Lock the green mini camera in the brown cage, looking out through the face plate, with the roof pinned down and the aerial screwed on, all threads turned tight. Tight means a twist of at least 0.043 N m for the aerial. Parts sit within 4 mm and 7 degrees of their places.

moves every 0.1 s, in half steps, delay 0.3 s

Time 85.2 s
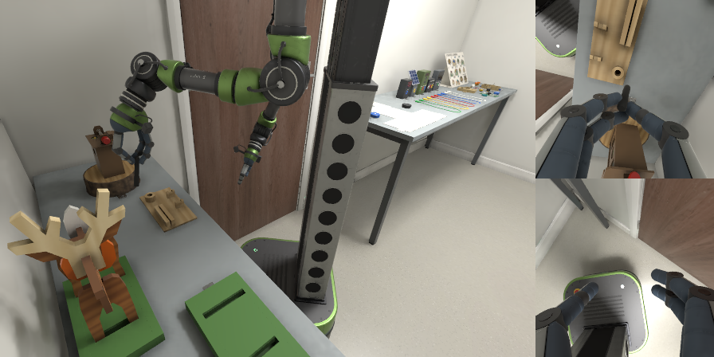C531 R482665523468595498516507598069t500456645i512543646m488543646e524532520 L413587420484599499438489422000t500509644i512488647m488499643e517532412

L430404520503480521500
L422414533505478506500
L417428545509476492500
L411450559513478473500
L410472570514480459500
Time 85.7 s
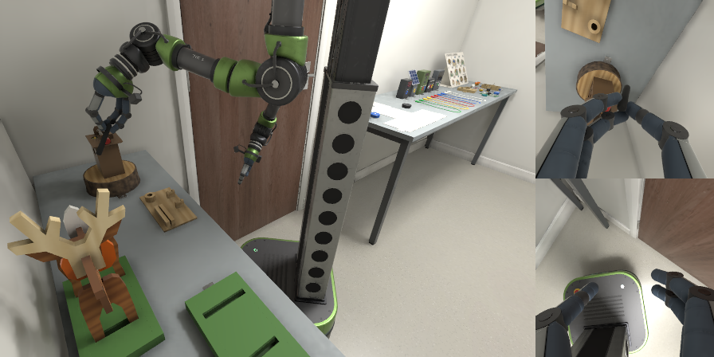C531 R482665523468595498516507598069t500456645i512543646m488543646e524532520 L400566422461592495452474416000t500508644i512488647m488499643e512532414

L415496576515486450500
L426514574515490447500
L447520559513494454500t500491496i500514494
L467520542509496468500
L486514520506498482500
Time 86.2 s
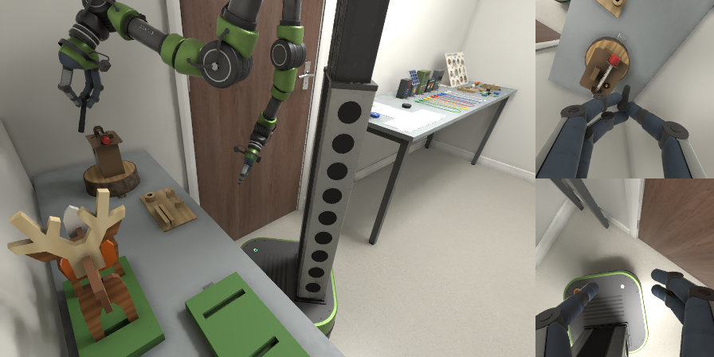C531 R482665523468595498516507598069t500456645i512543646m488543646e524532520 L381557435481598498463491408000t500508644i512488647m488499643e477526426

L497506508
hold
hold
hold
L502500499
